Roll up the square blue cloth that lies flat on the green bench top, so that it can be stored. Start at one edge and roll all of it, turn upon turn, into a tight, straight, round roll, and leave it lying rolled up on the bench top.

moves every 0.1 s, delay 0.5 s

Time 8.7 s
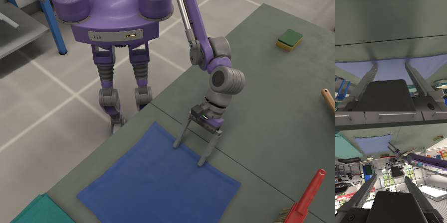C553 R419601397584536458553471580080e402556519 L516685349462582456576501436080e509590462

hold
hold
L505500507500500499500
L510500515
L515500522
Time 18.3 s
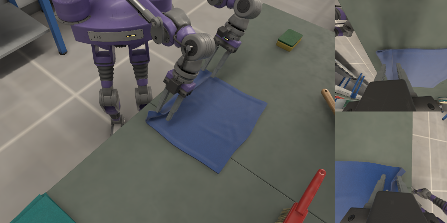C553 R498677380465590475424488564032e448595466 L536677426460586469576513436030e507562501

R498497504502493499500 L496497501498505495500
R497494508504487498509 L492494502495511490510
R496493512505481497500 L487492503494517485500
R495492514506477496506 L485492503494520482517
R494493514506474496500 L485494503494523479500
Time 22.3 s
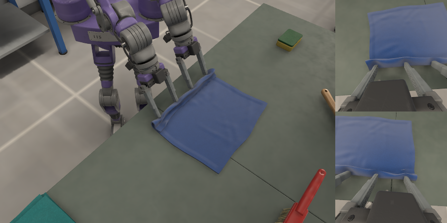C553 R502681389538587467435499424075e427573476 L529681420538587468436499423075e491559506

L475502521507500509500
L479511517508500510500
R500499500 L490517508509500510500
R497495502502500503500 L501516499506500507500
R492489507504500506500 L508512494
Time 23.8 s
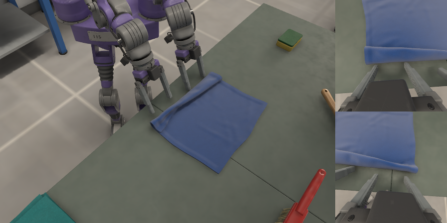C553 R496682393531591473435499424075e426572477 L527686422529593476436499423075e492560503

hold
R501500499 L501500499
R504500496501500502500 L503500497501500502500
R509500492502500503500 L506500495502500503500
R511497490501500501500 L509497493501500501500
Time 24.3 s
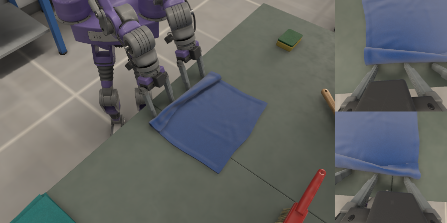C553 R499686392528593476436500424075e429575474 L527686422529593476436499423075e492560503

R511492491498500498500 L510492492499500497500
R510489492496500495500 L510490492497500495500
R511490492495500494500 L510490491495500495500
R513492489494500493500 L512492489494500494500
R515494488493500492500 L514494489494500492500
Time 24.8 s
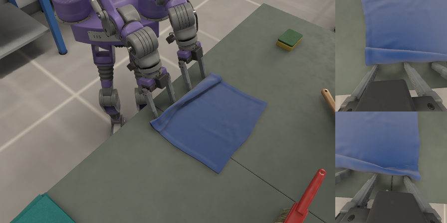C553 R501686390526594477435499424075e431577473 L528686421526594477436499423075e493560502

R514497487493500492500 L514496488494500492500
R514498488494500492500 L513497488494500493500
R514498488495500493500 L514499488494500493500
R513498489496500495500 L513500489495500494500
R505494495499500500500 L508500493497500497500
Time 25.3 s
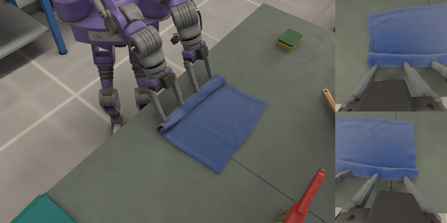C553 R507681385534590471435499424075e431577473 L534681416533590472436499423075e493560503

R494490505503500504500 L503501498
R482494516506500507500
R474503522508500509500
R479514517509500510500
R490521508508500510500 L499499500
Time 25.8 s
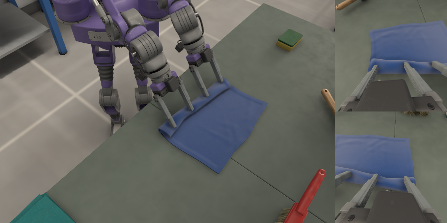C553 R515680378545581462435500424075e432579471 L541680410545581463436500423075e494561498

R502519498505500507500 L497494503502500502500
R509512493 L491489508505500505500
R507506495 L478493519506500508500
L468503527507500509500
L473514522508500509500
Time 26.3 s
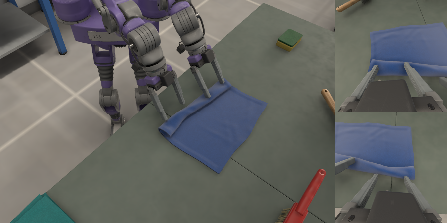C553 R506680385534590471435500424075e430576473 L542680409545581462436499423075e494561498

L486520511508500509500
L500519499505500507500
L509513493
R500500500 L508506494
hold
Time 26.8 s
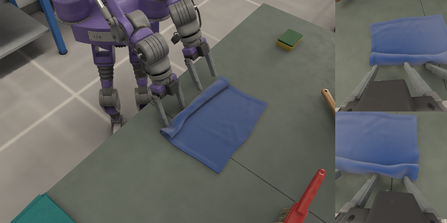C553 R508686384528593475435499424075e434581469 L534678417537588469436499423075e492558506

hold
hold
R501501499502500501500 L508500493502500501500
R502500498503500502500 L515500487503500502500
R506496495501500500500 L516496486501500501500
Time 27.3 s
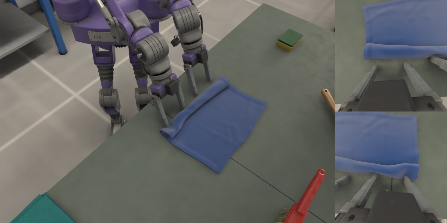C553 R508686384528593475435499424075e434581470 L533686417528593476436499423075e494561499

R509491493498500498500 L512492490498500498500
R510489492496500496500 L510489492497500496500
R511488490495500495500 L510490492496500495500
R513491488494500493500 L512492490495500494500
R515494487493500492500 L513493488494500493500
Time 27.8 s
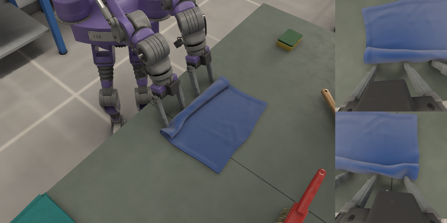C553 R508686383527594477435500424075e435582469 L536686415527594478436500423075e496562497

R516496487493500492500 L514495488494500493500
R516497487494500492500 L514497488494500493500
R515499487494500493500 L514498489494500493500
R513501488495500494500 L512498490495500495500
R509502493 L504493497499500499500
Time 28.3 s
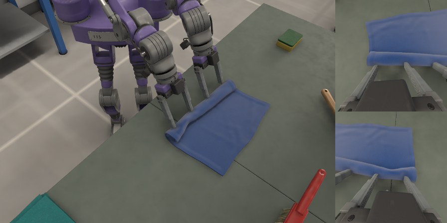C553 R514680379534590471435499424075e435582469 L542681410533590472436500423075e496562497

R503502498499500499500 L494489505503500503500
L480493517506500507500
L472502524507500508500
L478515519508500509500
R499499500 L489525508508500509500
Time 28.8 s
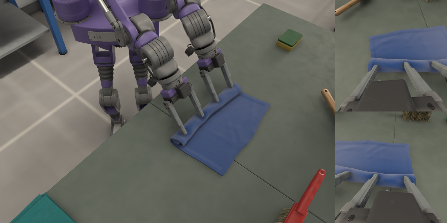C553 R522680372545581462435500424075e437585467 L549679404543582463436499423075e497563495

R497493502502500503500 L502523497505500506500
R491487507505500506500 L510514492
R478491519507500507500 L508506495
R467501528508500508500
R471515525508500510500
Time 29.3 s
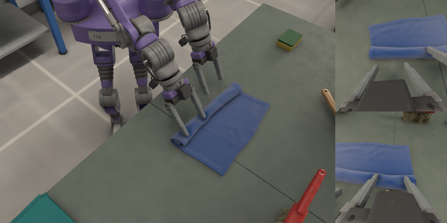C553 R523680372546580461435500424075e437585467 L540679411534590472436500423075e494560500

R482525515508500511500
R498523502506500507500
R508514493
R508506494
hold
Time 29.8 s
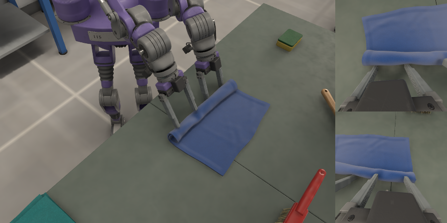C553 R514677379537587469435500424075e433580471 L542686409529593476436500423075e498564493

R500500500
hold
R501500499 L501500499
R506500495501500502500 L504500496501500502500
R510499491502500503500 L507499494502500503500
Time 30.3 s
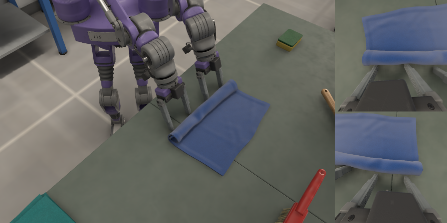C553 R512686380528593476435500424075e436584467 L542686409529593476436500423075e498564493

R512495489501500500500 L510496492501500501500
R511491490498500497500 L510492492499500498500
R511488491496500496500 L509489492497500496500
R512487491495500495500 L510489492496500495500
R514490488494500493500 L512491491495500495500
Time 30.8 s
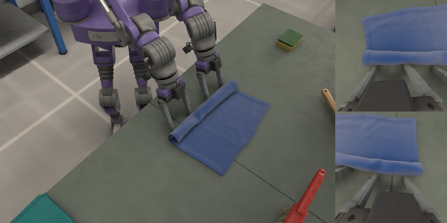C553 R513686380527593476435499424075e437586467 L543686409528593477436500423075e498564493

R516493486493500492500 L513493489494500494500
R516496486493500492500 L513494488494500493500
R516498487494500492500 L513496488494500493500
R516500487494500493500 L514498488495500493500
R513499488495500494500 L513500489495500494500
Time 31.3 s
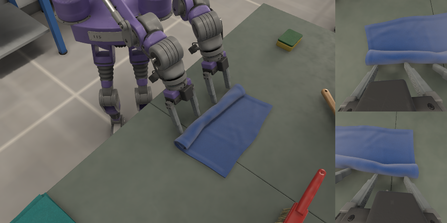C553 R520681374531591473435500424075e439588465 L548682405531592475436500423075e499564493

R505493496499500499500 L508501493
R494487505503500504500 L503501498
R481491517506499507500
R472502524508500509500
R477517519509500511500
